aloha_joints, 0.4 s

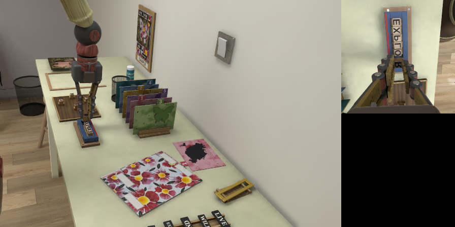R joints -22 13 41 100 2 28 109, 464 177 72, -4 0 -100, -100 -1 4, 15. Torso joints 260. Camera 297 -795 596, 41 79 -46, 91 -40 11
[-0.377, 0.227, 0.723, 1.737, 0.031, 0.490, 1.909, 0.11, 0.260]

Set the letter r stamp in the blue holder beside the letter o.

[-0.371, 0.254, 0.740, 1.727, 0.042, 0.456, 1.891, 0.08, 0.260]
